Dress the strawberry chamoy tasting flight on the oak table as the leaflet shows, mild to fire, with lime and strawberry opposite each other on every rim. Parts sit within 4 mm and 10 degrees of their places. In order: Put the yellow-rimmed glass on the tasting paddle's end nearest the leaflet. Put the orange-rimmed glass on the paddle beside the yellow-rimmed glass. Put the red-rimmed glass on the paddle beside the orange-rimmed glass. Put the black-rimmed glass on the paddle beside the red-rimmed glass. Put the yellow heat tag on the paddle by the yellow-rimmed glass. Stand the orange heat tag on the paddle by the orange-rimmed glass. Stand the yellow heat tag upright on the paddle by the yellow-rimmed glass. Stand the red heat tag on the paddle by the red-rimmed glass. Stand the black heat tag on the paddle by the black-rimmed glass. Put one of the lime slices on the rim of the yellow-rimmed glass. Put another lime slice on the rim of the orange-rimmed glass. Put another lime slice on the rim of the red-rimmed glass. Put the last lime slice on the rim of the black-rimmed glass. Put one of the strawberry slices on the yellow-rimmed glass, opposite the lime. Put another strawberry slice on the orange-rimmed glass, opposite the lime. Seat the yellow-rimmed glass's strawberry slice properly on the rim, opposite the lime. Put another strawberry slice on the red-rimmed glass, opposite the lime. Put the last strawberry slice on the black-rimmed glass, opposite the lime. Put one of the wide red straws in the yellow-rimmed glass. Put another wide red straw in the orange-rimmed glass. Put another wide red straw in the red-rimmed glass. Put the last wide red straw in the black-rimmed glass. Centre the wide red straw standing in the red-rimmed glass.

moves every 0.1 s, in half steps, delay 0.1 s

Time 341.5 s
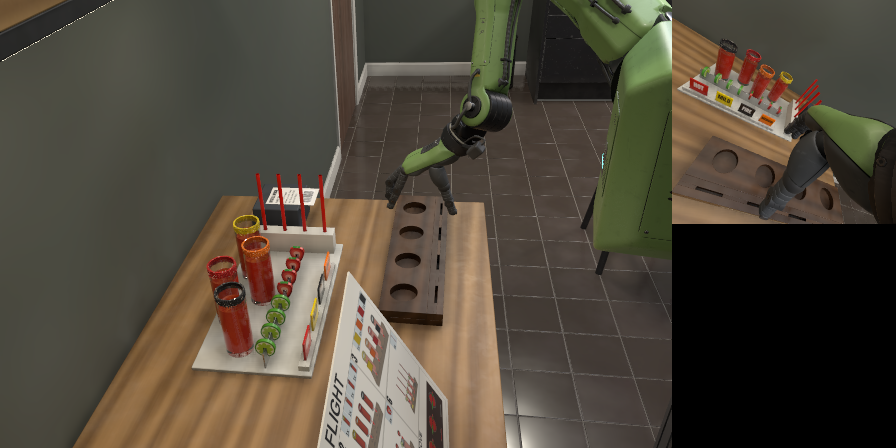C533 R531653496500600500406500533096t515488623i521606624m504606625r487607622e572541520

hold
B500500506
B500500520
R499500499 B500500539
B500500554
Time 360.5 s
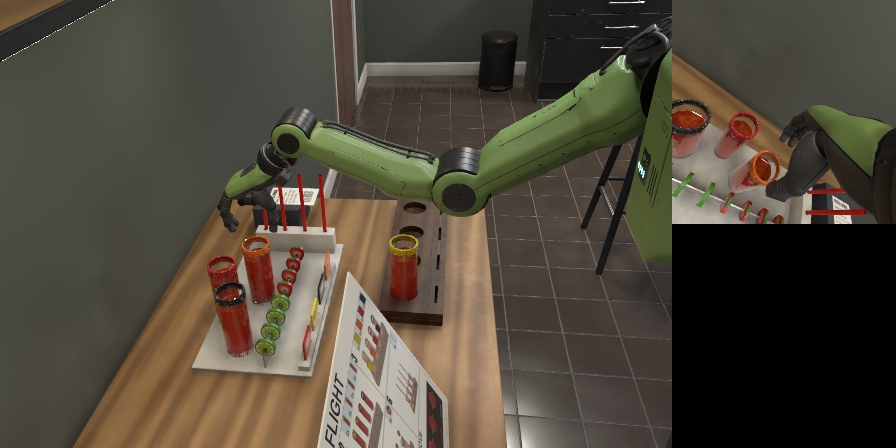C533 R451654489502600510402500522063t515508625i524585625m506586626r490540566e543624466

R497556500500498500500
R497562500
R500556500
R500538500
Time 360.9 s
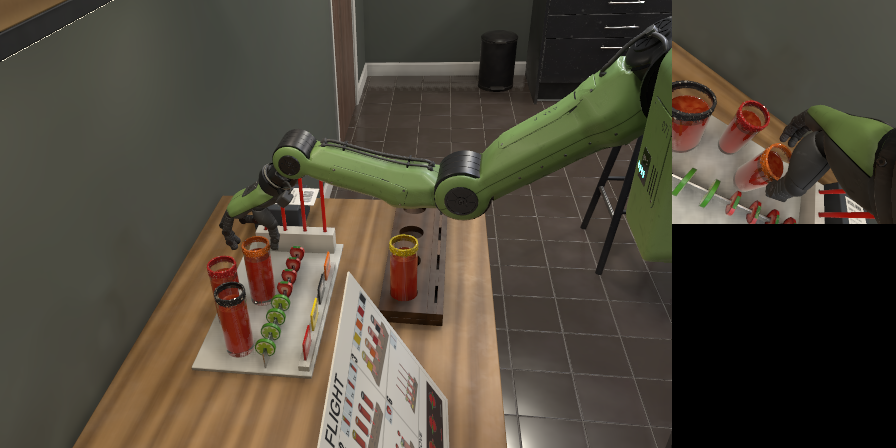C533 R450665489502599510402500521063t515508625i524585625m506586626r490540566e544625465

hold
hold
hold
R502500499
Rt500503500i500496500m500496500
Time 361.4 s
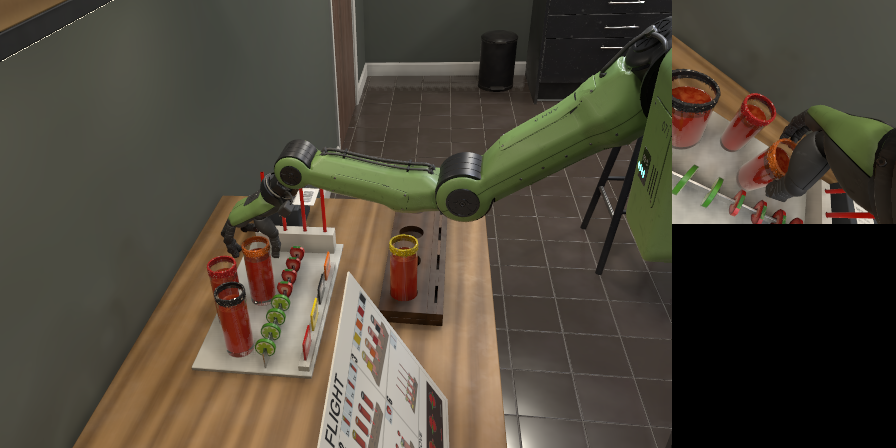C533 R450669489502600510402500521063t515508625i524585625m506586626r490540566e544626465

Rt500504500i500495500m500495500
Ri500495500m500495500
Rt500504500i500495500m500495500
Rt500504500i500495500m500494500
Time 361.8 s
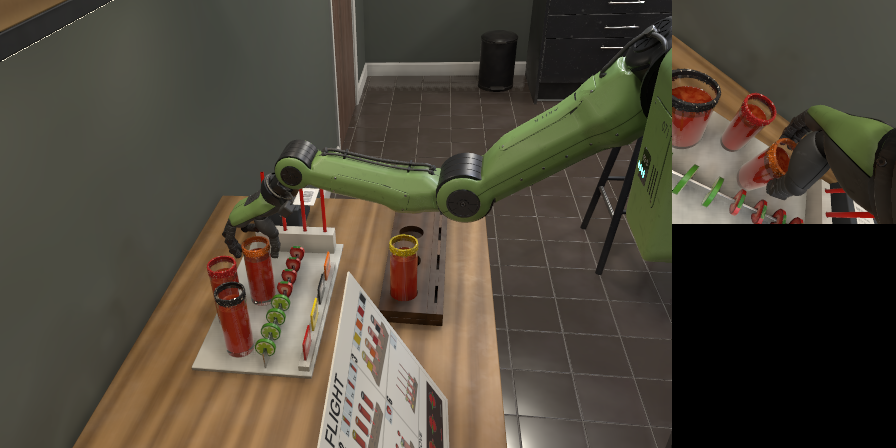C533 R450669489502600510402500521056t515511625i524581625m506582626r490540566e545626465

Ri500495500m500494500
Rt500504500i500495500m500494500
Rt500500499i500499500m500499500
Rt500508499i500497499m500496498
R500500500t501516498i499493499m500493498r500500497
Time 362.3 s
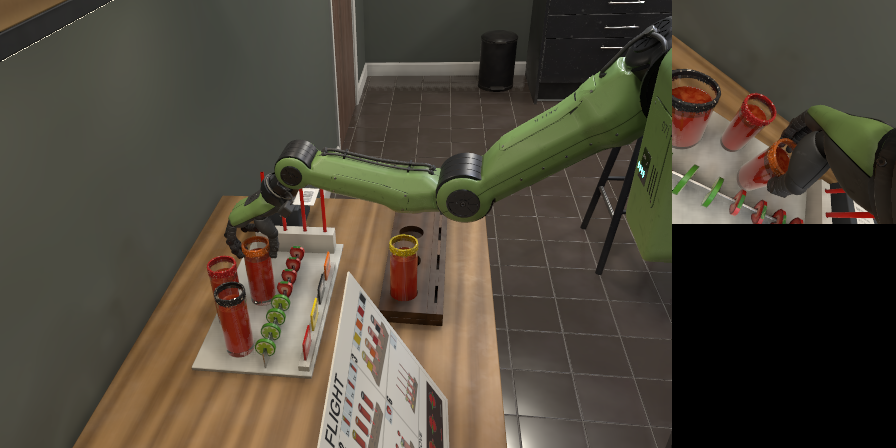C533 R450669489502600510402500521048t515513624i524576625m506576626r490540566e545626465

R500496500t501521497i499490498m500490497
R500480500
R501460502t501521496i499489498m500488497r500500497
R507436510500504500500
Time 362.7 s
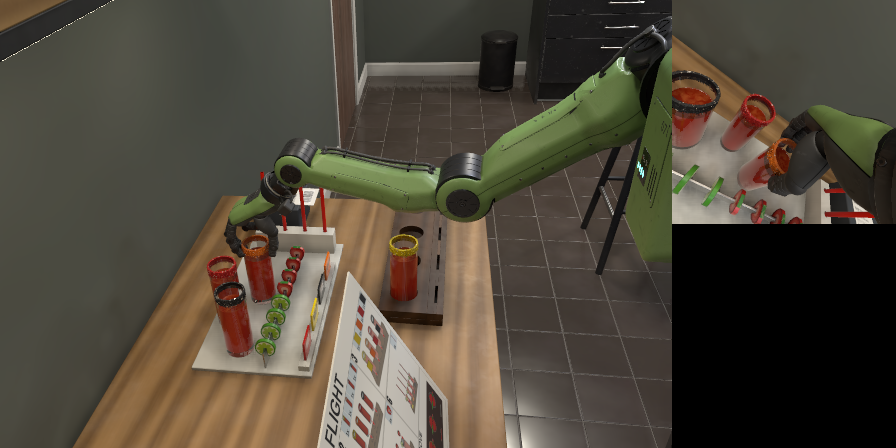C533 R450666489502599510402500521045t515515624i524575625m506575625r490540562e544626465

R517422517500508500500r500500497
R531420527500512500500r500501497
R545428529500514500500
R558444530500518500500
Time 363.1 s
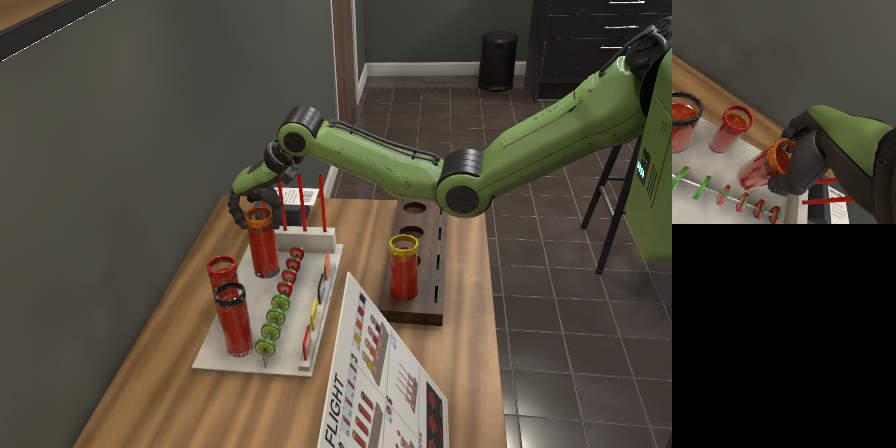C533 R455652493503599510404500527045t515515624i524575625m506575626r490540559e545625467

R567458529500520500500r500501498
R574476526500520500500
R579492522499520498500
R583508520500520497500r500501499
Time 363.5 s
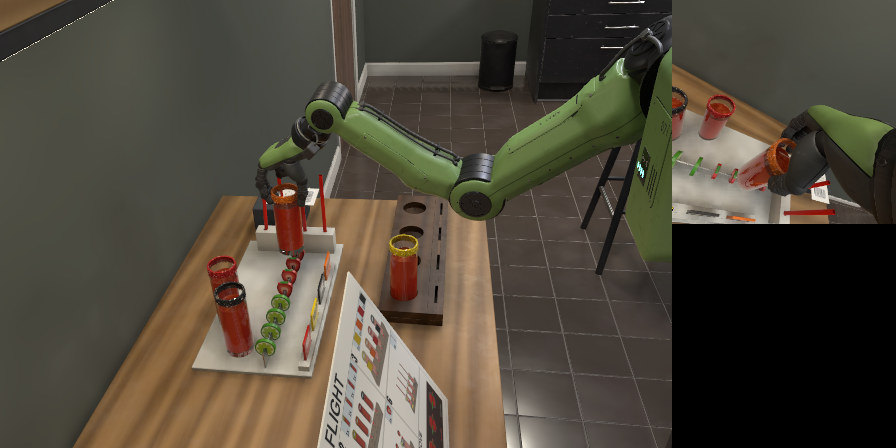C533 R469645498503600509408499540045t515515624i524575625m506575626r490542557e552630472

R583514517500520497500
R584518514499520498500
R582516513500520500500
R580516512500520500500
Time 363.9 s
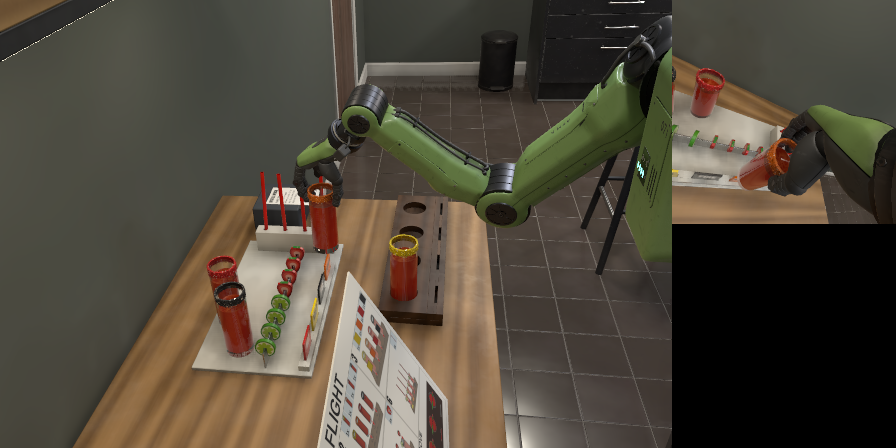C533 R485649502505600508415500553045t515515624i524575625m506575626r490543556e564638477

R577514512499520498500
R571512511499522498500
R566508510499522498500
R561506511500520500500
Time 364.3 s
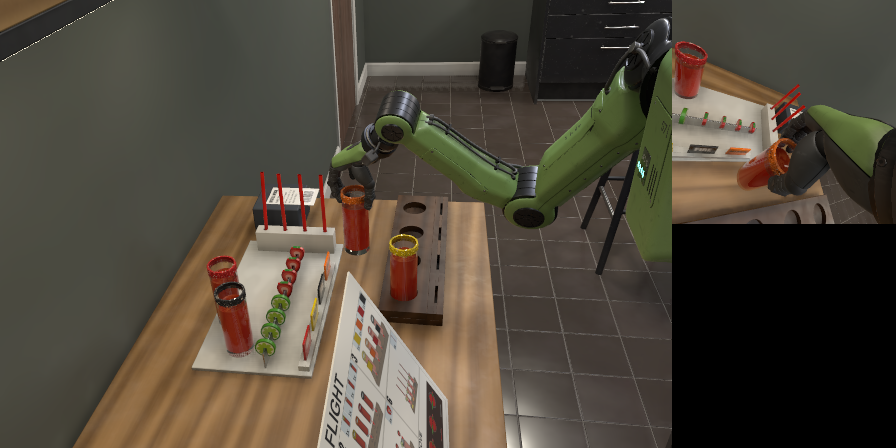C533 R501652504506600507424500565045t515515624i524575625m506575626r490543556e578643482

R557506511500520500500
R556508510499520498500
R556510510499522498500
R555512508499520498500
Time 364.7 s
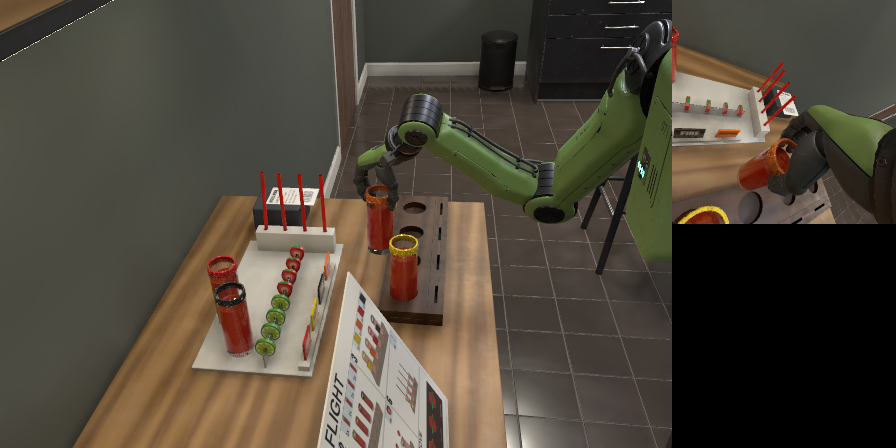C533 R513654506507600506434500575045t515515624i524575625m506575626r490543556e588644486

R553512506500520500500
R548512505500518500500
R540510504500514500500
R523504501
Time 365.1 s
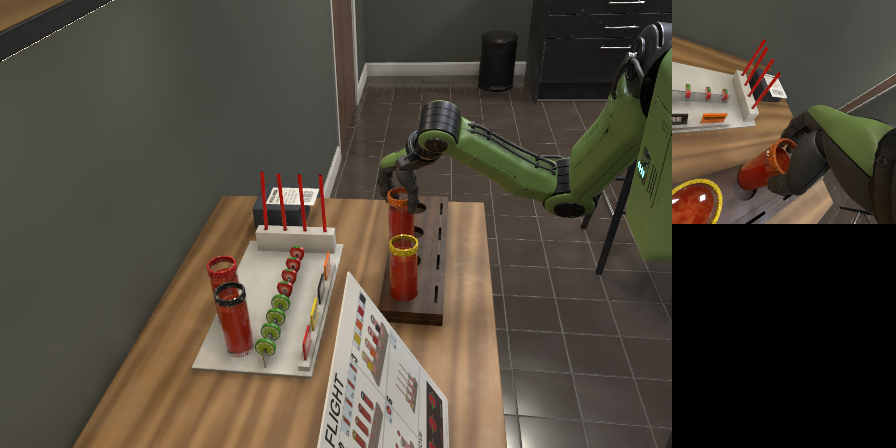C533 R523657507508600505445500584045t515515624i524575625m506575626r490543556e597644490

hold
hold
R497498500499500498500
R500498500
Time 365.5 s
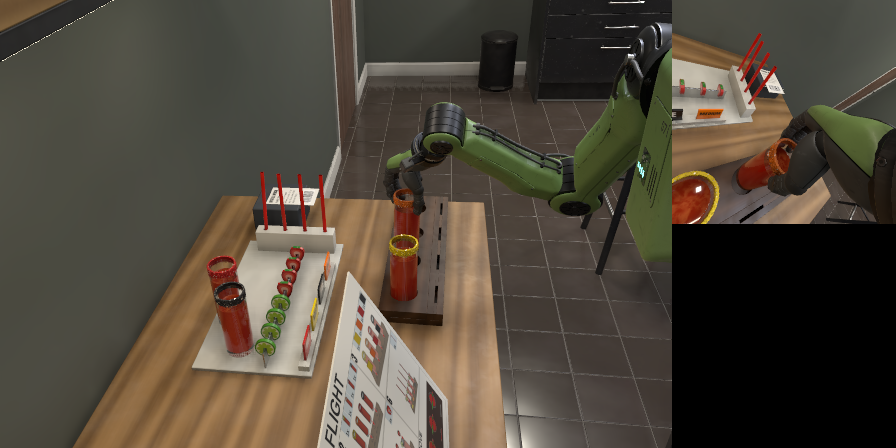C533 R525657508508600505447500585045t515515624i524575625m506575626r490543556e600643491

R500496500500500500500
R502496499
R502502499
R503508498
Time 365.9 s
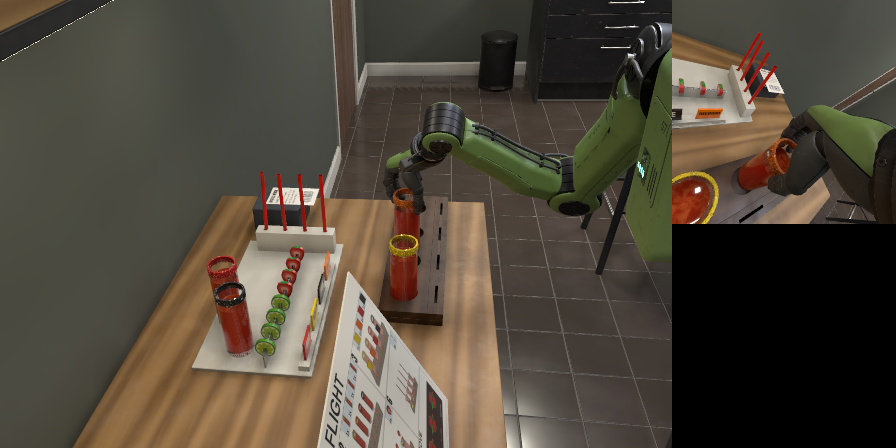C533 R525657508508599505447500585045t515515624i524575625m506575626r490543556e600643491

R503514498500498500500
R503520498500496500500
R502524499500496500500
R500522497500496500500
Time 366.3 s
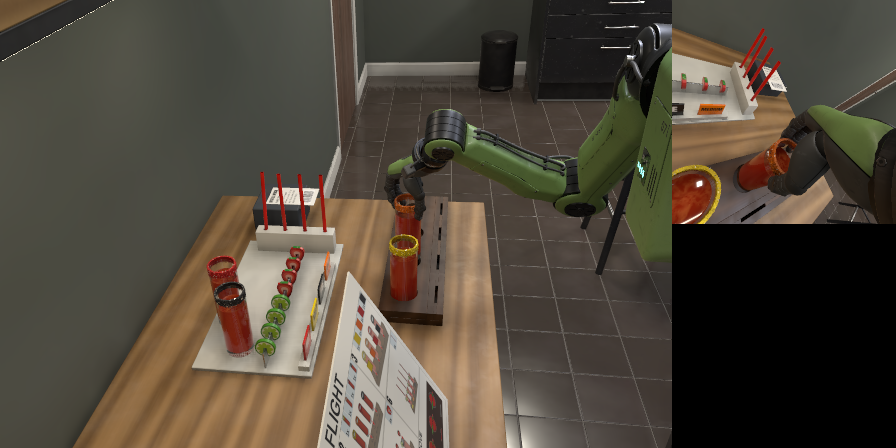C533 R526661508508599505445500584045t515515624i524575625m506575626r490543556e602644490

R499518498500496500500
R500516497501496502500
R499514498501496502500
R500512497500496500500
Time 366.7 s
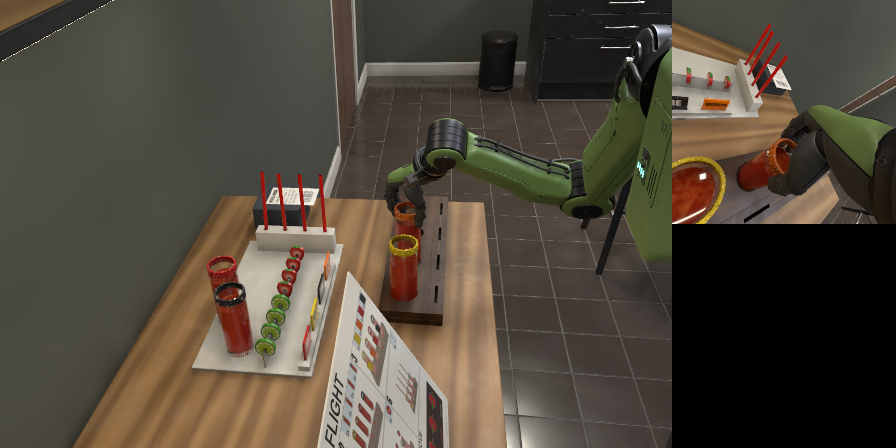C533 R525665508508600505443500582045t515515624i524575625m506575626r490543556e605645489

R500506497
hold
R499498498
hold
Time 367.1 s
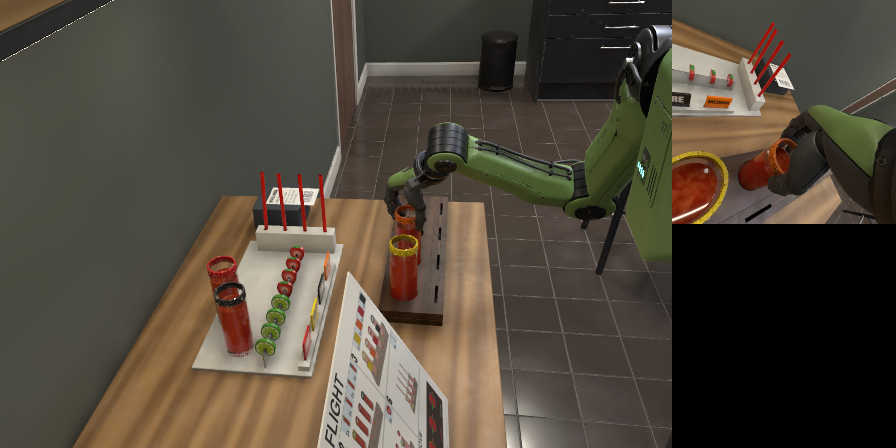C533 R526667508508600505442500581045t515515624i524575625m506575626r490543556e606645489

R500500500t501516498i499492499m500492498
Rt500505500i500497500m500497500
Rt500499500i500501500m500501500
Rt500498500i500502500m500502500
Rt500497500i500503500m500503500
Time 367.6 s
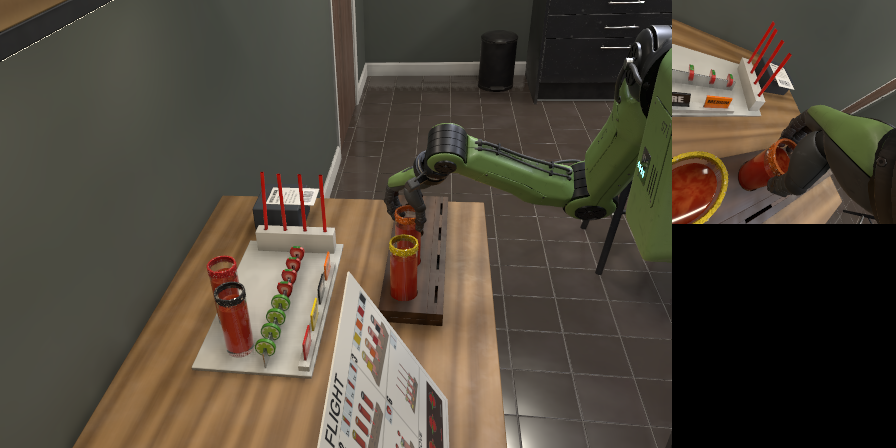C533 R525667508508600506442500581048t515513625i524576625m506576626r490543556e606645489

Rt500496500i500504500m500504500
Rt500494500i500508500m500509500r500499504
Rt500496500r500499505
Rt500498500m500505499r500499505
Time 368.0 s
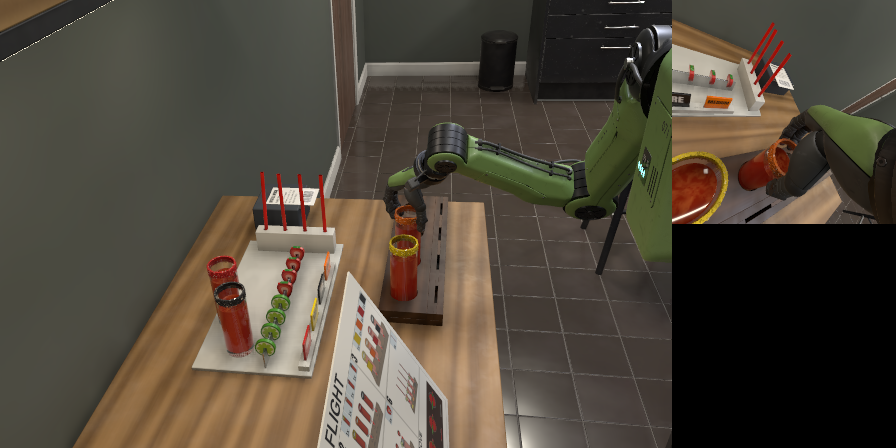C533 R525667508508600506442500581061t515508625i524584625m506585626r490542559e606645489

Rr500499505
R499496498r500499505
R499478498502500499500
R496458498503498498500
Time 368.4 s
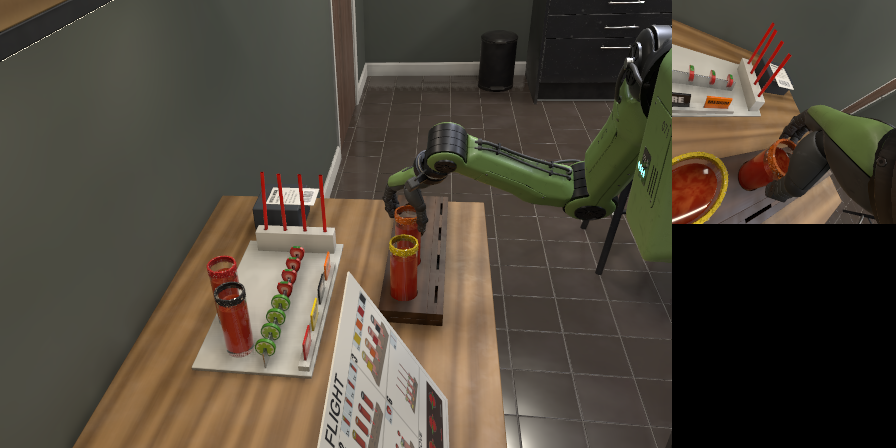C533 R525665507508600506442500581063t515507625i524585625m506586625r490540565e605645489

R479444498503494498500
R452440497500490497500
R416448496499482498500
R391460494496474501500
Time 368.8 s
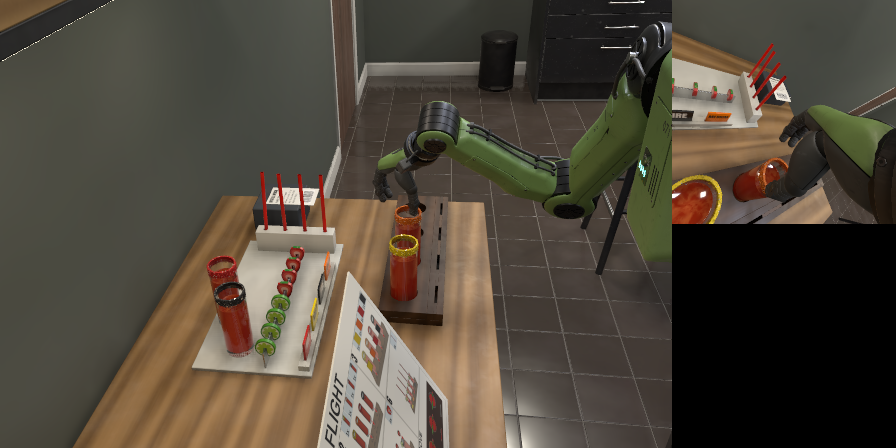C533 R516654507509599507436500577063t515507625i524585625m506586625r490540566e591644488

R376478494497470502500
R372492495497470502500
R373504494497470502500
R374508491497470502500
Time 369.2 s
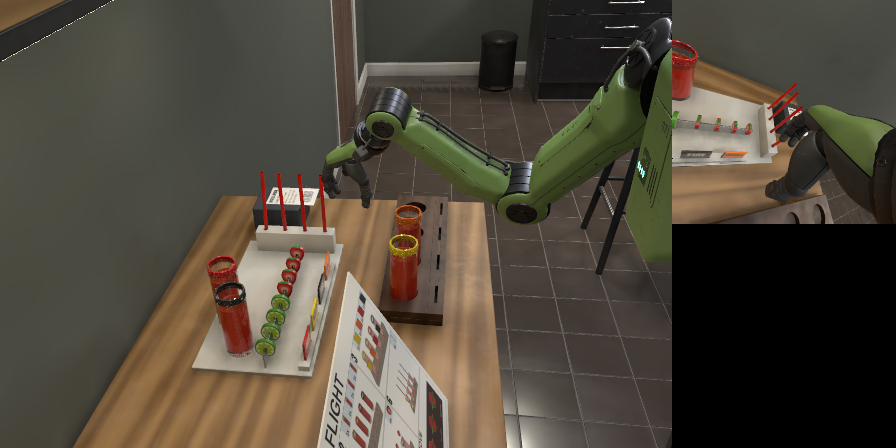C533 R490651506507600506421502561063t515507625i524585625m506586625r490540566e570639481

R374508488500470503500
R375506486502470503500
R382504485502470503500
R392502486502474503500
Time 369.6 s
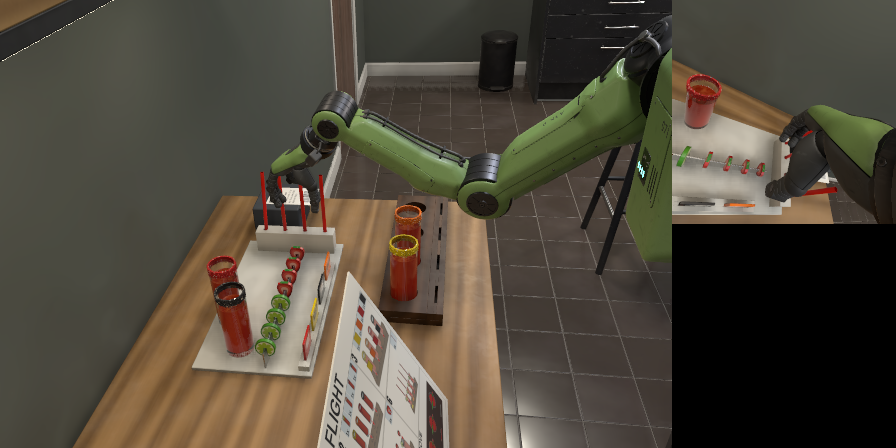C533 R468653504506600507411502546063t515507625i524585625m506586625r490540566e556632476

R414502485502478503500
R436502486502484503500
R466502490502490503500
R488502496
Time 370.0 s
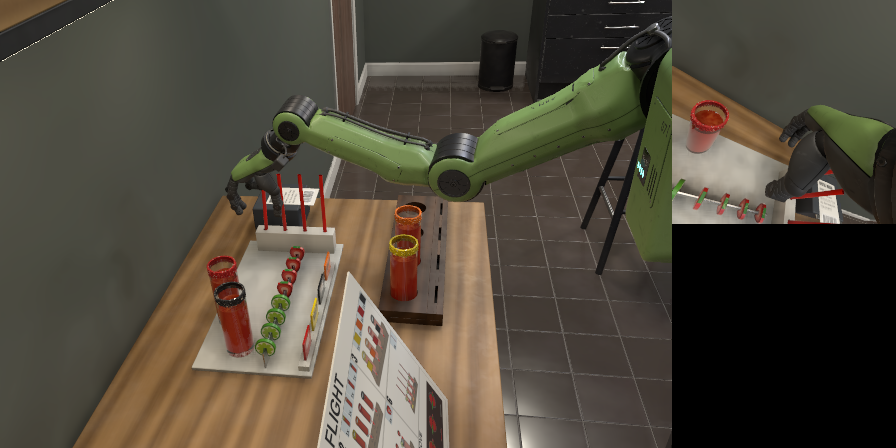C533 R451653501504599509405500532063t515507625i524585625m506586625r490540566e542619471

R500502500
hold
hold
hold
R500500503
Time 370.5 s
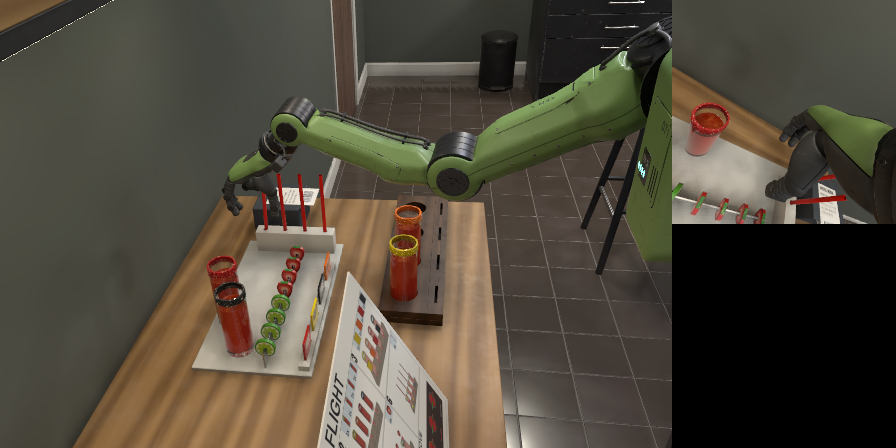C533 R451653501503599510405500532063t515507625i524585625m506586625r490540566e542620471

hold
R500500503
hold
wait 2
B500500505
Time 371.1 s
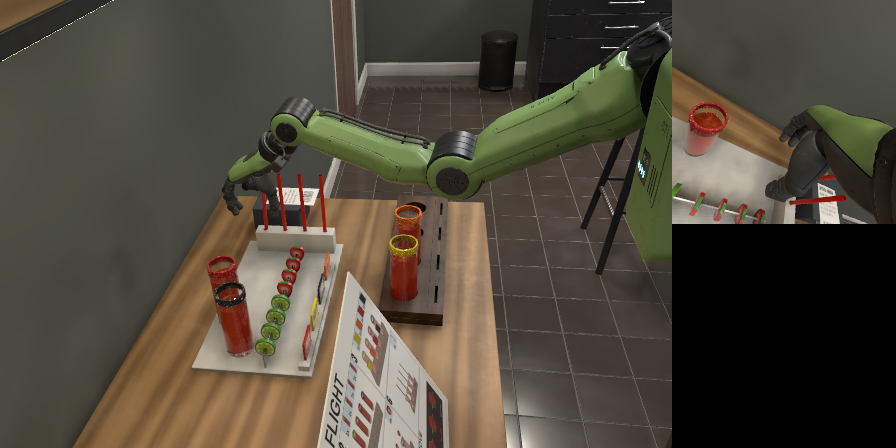C533 R451653501503599510405500532063t515507625i524585625m506586625r490540566e542619472

B500500519
R499500498 B500500538
R497500495 B500500550
B500500552
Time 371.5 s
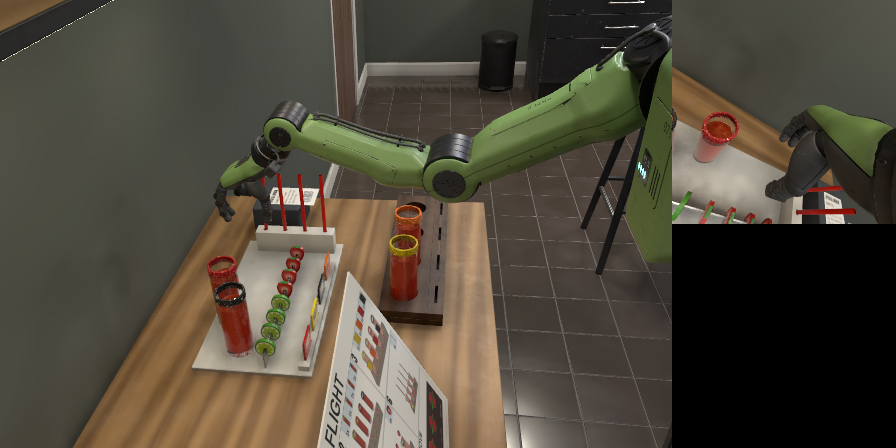C533 R446653493502599510404500527063t515507625i524585625m506586625r490540566e538619468

B500500542
B500500524
hold
R503500505
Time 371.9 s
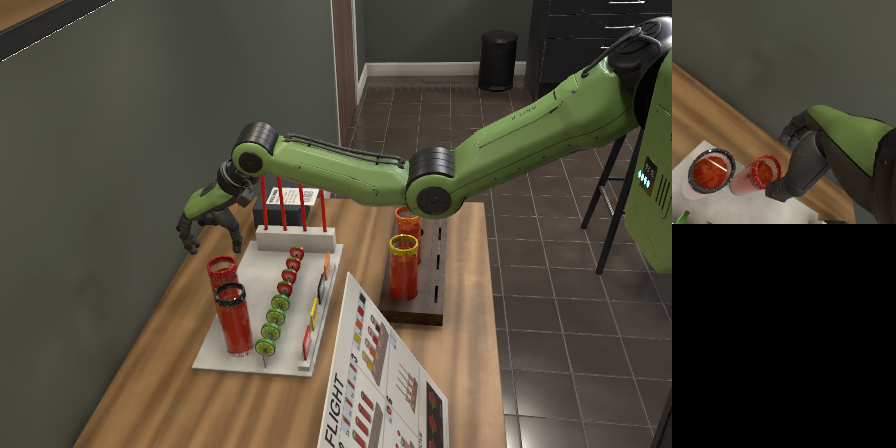C533 R436653471501599510401500515063t515507625i524585625m506586625r490540566e531619458

hold
hold
hold
R501500497
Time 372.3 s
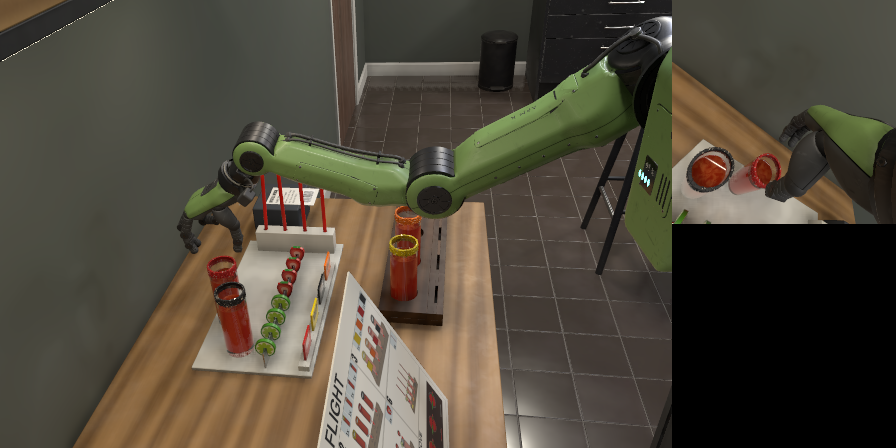C533 R436653472501599510401500516063t515507625i524585625m506586625r490540566e531619458

hold
hold
hold
R501514502
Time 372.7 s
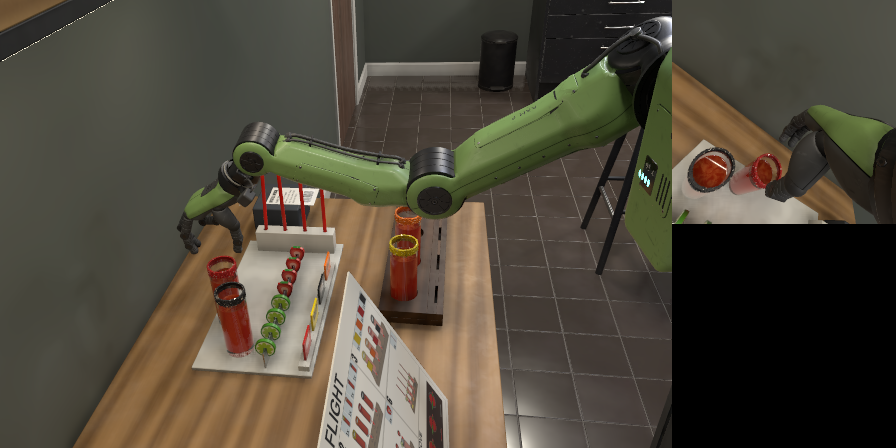C533 R436653472501599510401500516063t515507625i524585625m506586625r490540566e531619458

R501528506500502500500
R502548508
R501556506
R501558502
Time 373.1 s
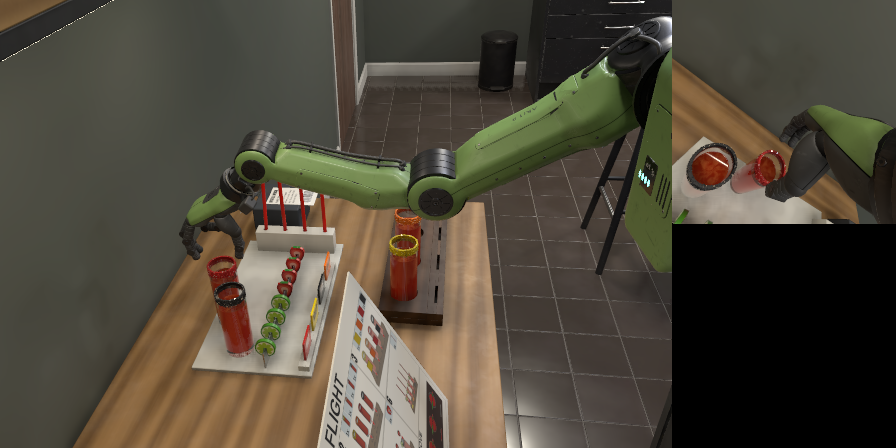C533 R436658473501599510401500516063t515507625i524585625m506586625r490540566e532620458

R500548500
R502528499
R502510499500500500500
hold
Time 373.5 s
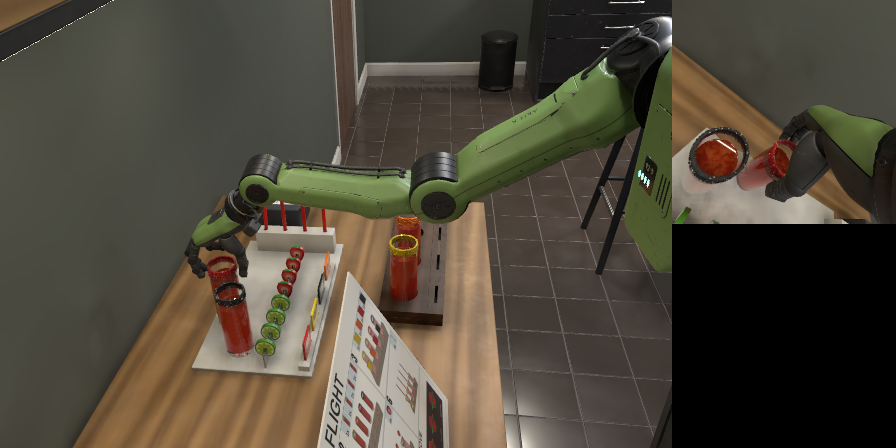C533 R436668473502600510401500516063t515507625i524585625m506586625r490540566e533622458

hold
hold
hold
R500498500
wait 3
Rt500504500i500495500m500495500
hold
Rt500504500i500495500m500495500
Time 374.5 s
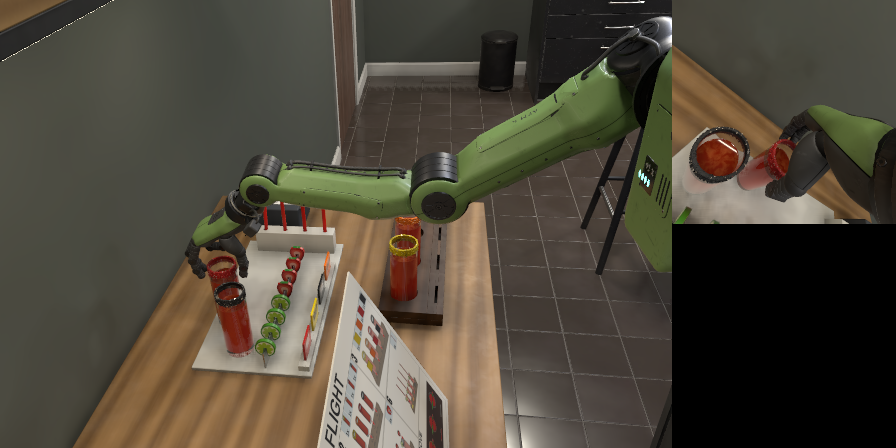C533 R436668473501600510401500516062t515508625i524584625m506585625r490540566e533622458

Rt500504500i500495500m500495500
Rt500504500i500495500m500495500
Rt500504500i500495500m500495500
Rt500504500i500495500m500495500
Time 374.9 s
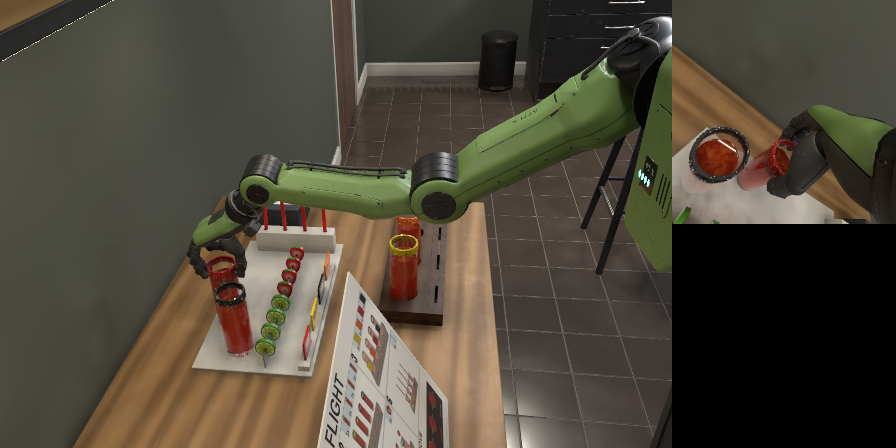C533 R436668473501600510401500516049t515514625i524577626m506578625r490540566e533622458

Rt500501500i499499500m501500500
Rt500508499i499496499m500497499r500500499
Rt501517497i499493498m500494498r500500497
Rt501521496i499490498m499491497
Rt501519497m500491498r500500497
R500490500t501520496i499488498m500489497r500500497
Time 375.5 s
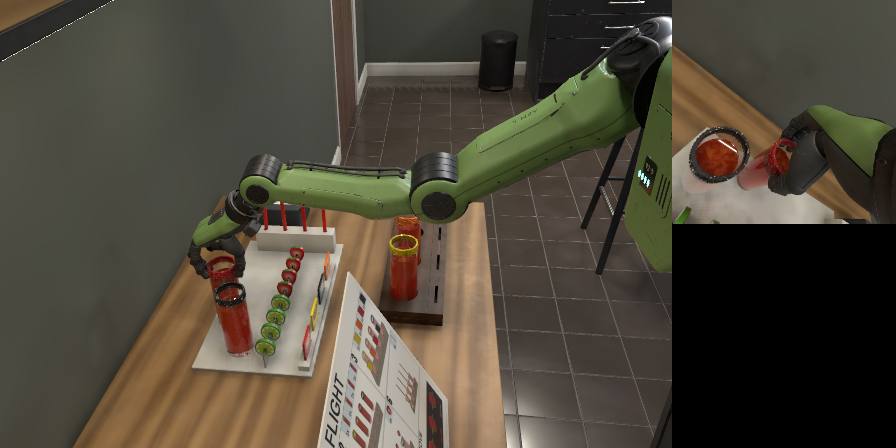C533 R436668473502600510401500516045t515516624i524576625m506576625r490540563e533622458

R500472500
R504456505500502500500r500501497
R514446515500508500500m500490498r500501497
R527446529500512500500
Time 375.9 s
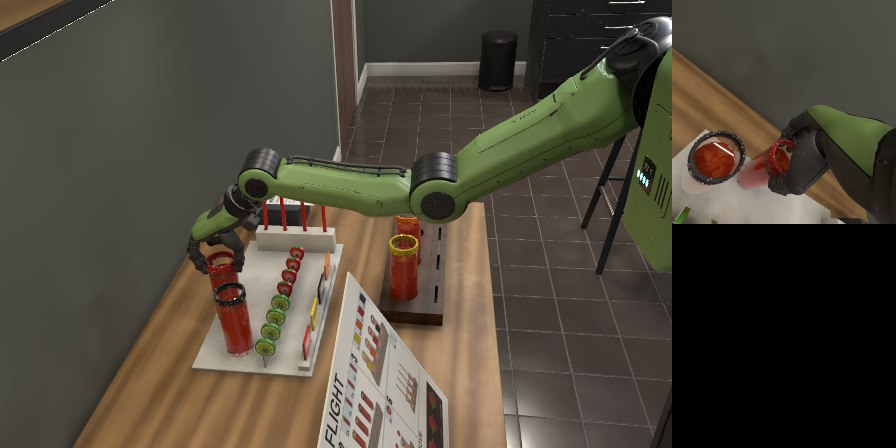C533 R437663474502599510402500517044t515516624i525575625m506576625r490541559e533622459

R537452540501516502500r500501498
R544460545500518500500
R546466545500520500500
R547466542500520500500t502521496r500501499
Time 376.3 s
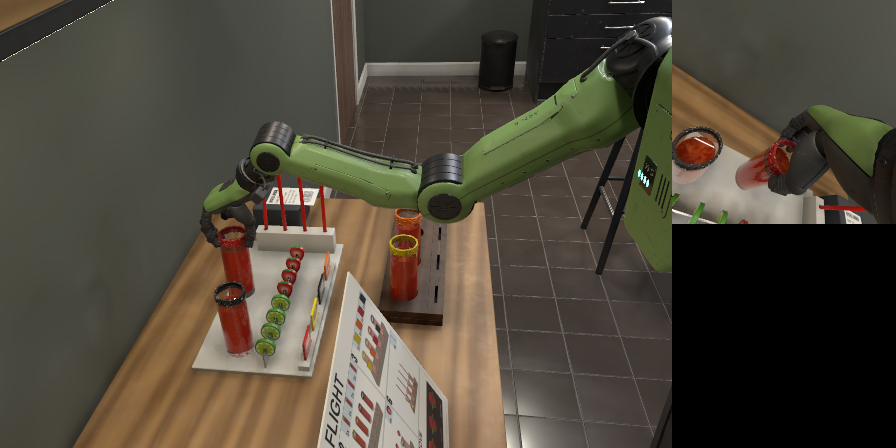C533 R445654482502600510404500529044t515516624i525575625m506575625r490542557e538626465

R548470539500520500500
R549474538499520498500
R550478536499520498500
R550484531500518500500
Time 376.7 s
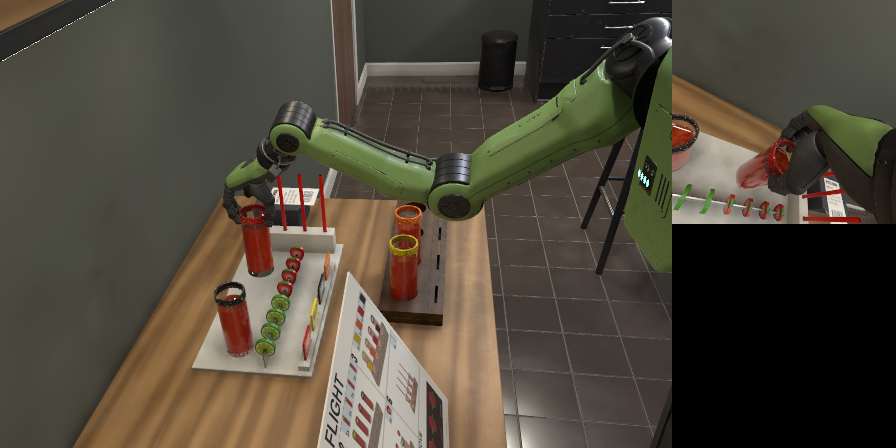C533 R454649490504600509409500542044t515516624i525575625m506575625r490543556e544629471

R550488529500518500500
R543492526500516500500
R535496521499514498500
R524498513499510498500
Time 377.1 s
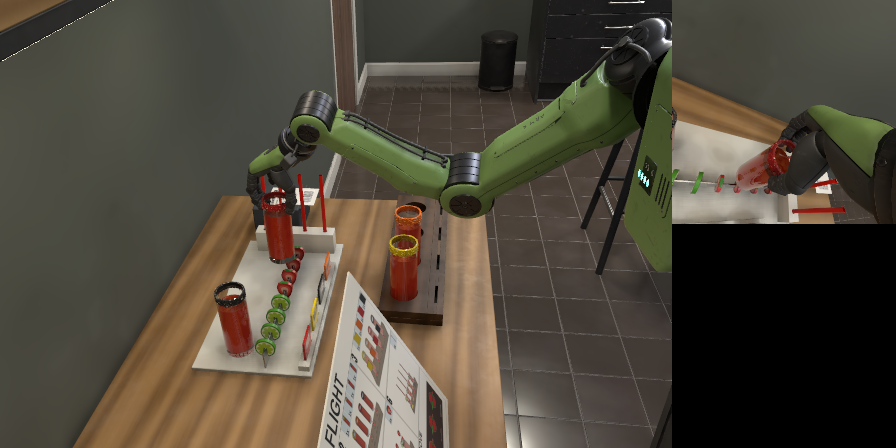C533 R463647495504600509415499552044t515516624i525575625m506575625r490543556e548631475

hold
R503496501
hold
hold
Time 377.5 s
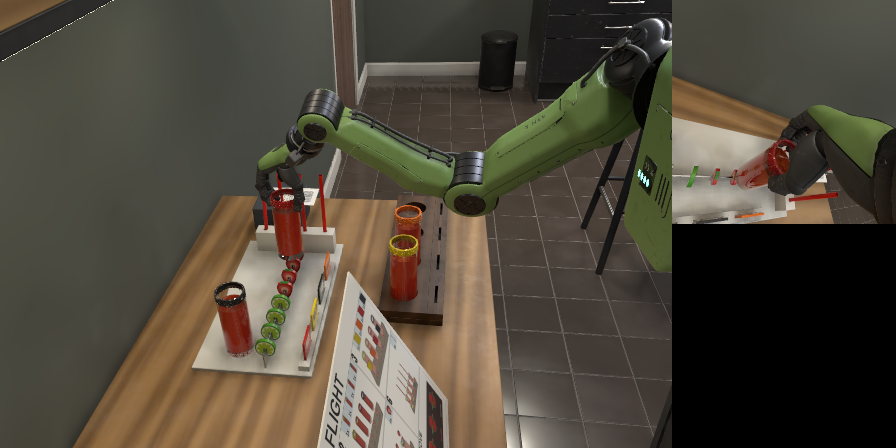C533 R466647497505600508417500556044t516516624i525575625m506575625r490543556e550631477

B497500495
B488500483
R504496500 B475501464
B463502446
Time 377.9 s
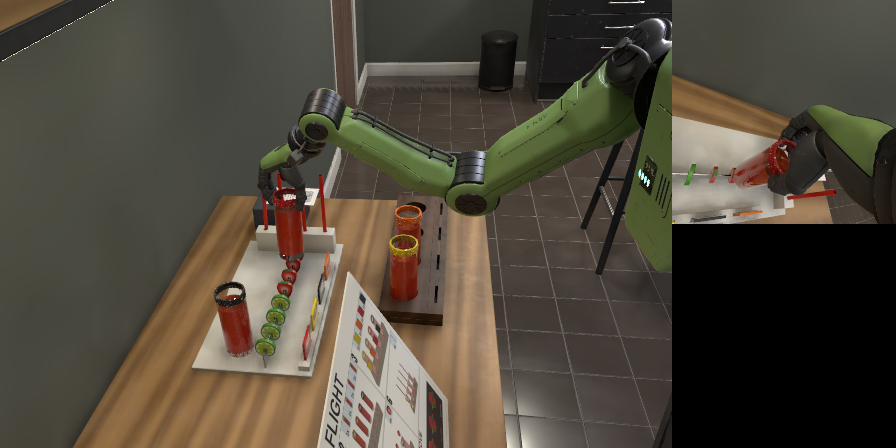C533 R470648501506599508419500558044t516516624i525575625m506575625r490543556e558631480

R515492503501500502500 B456503434
B453503432
B455503435
B462502446
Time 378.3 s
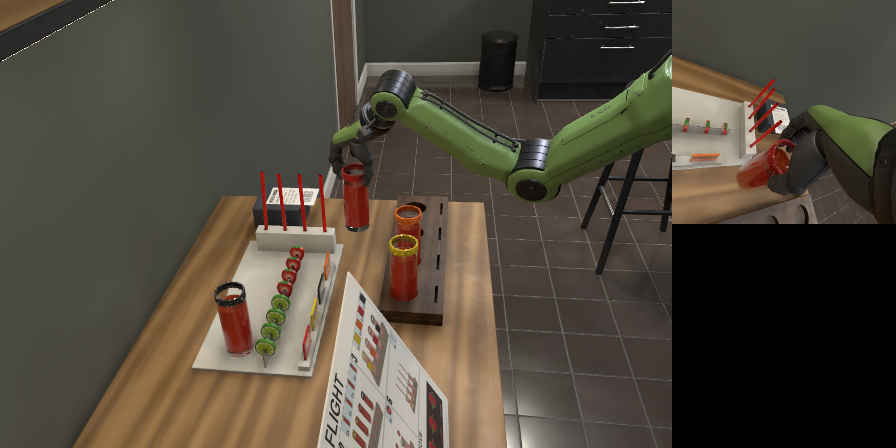C533 R511647524507599507430500572044t516516624i525575625m506575625r490543556e592632488

B473501461
B487501481
R492500500
hold
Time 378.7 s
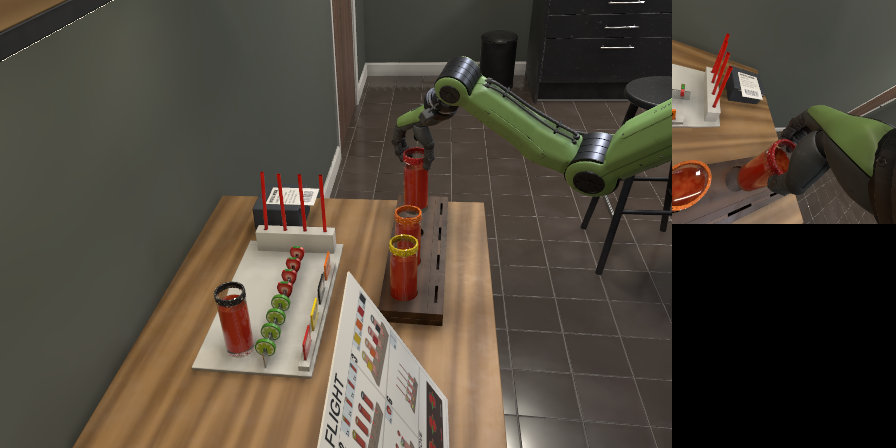C533 R533647533507600507438499578044t516516624i525575625m506575625r490543556e606632489

R493500498
R503496497500500500500
hold
hold
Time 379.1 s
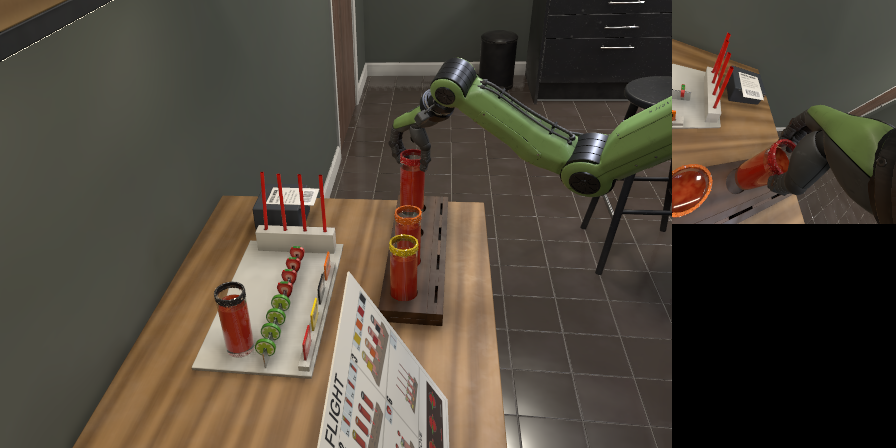C533 R531647533508599506437500578044t516516624i525575625m506575625r490543556e605632489

hold
R494522500500498500500 B500500500
R494546503500496500500
R496558501500494500500
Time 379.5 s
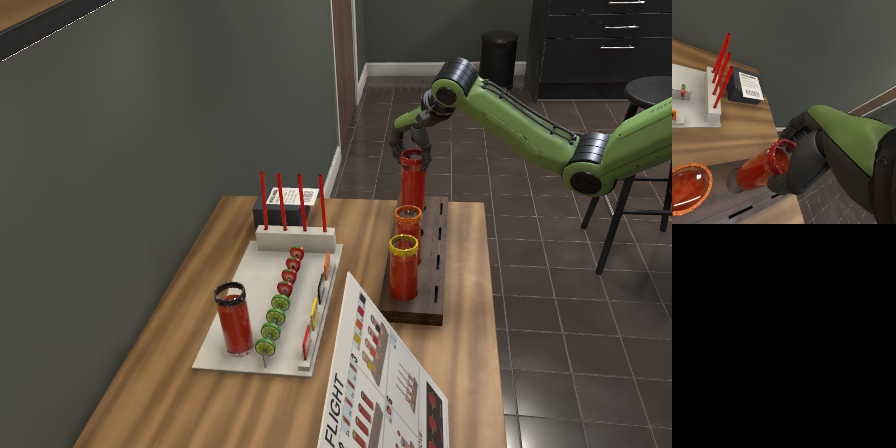C533 R530650533508599507437500577044t516516624i525575625m506575625r490543556e606633488

R494552503
R497532500500498500500
R499510499
hold
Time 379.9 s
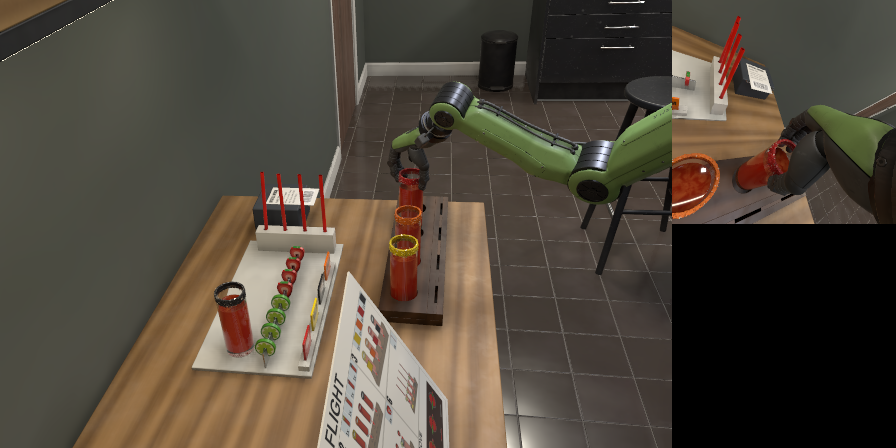C533 R530660534508599506435500576044t516516624i525575625m506575625r490543556e608635486

hold
hold
hold
R500500500
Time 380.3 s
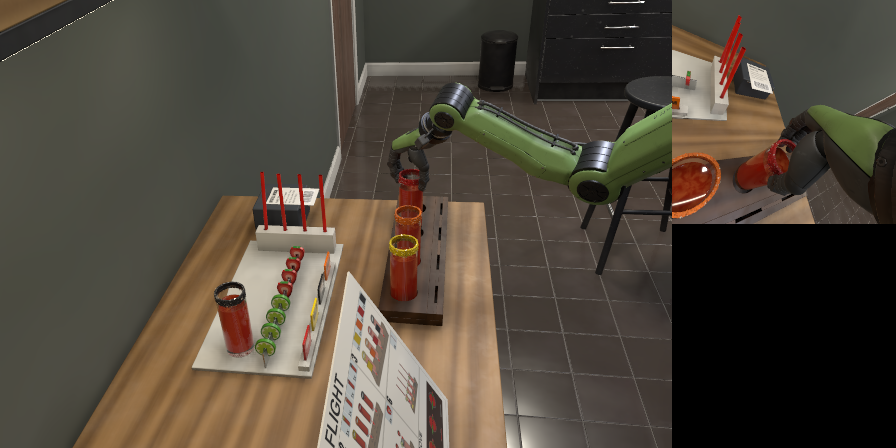C533 R530659533508599507435500576044t516516624i525575625m506575625r490543556e608635486

R501504499
R501506499500498500500
R500506497
R500510497
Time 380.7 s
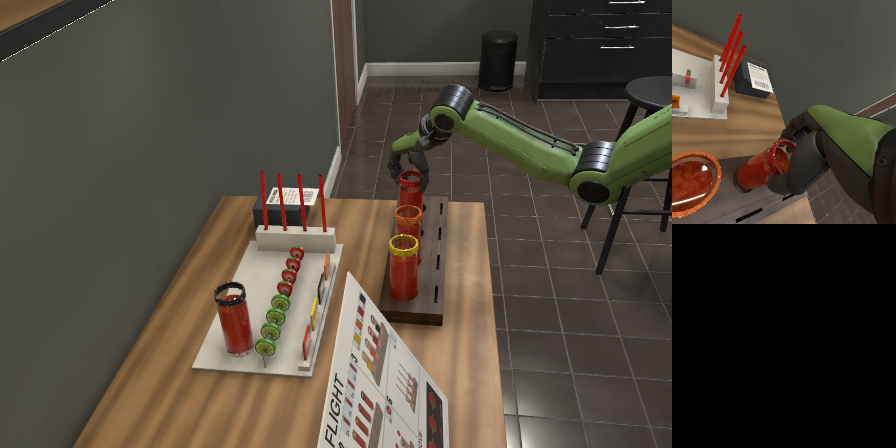C533 R530661534508599507434500575044t516516624i525575625m506575625r490543556e608635486

R501514499
R501514499500498500500t500521496m500489496
R501514499
R500516497
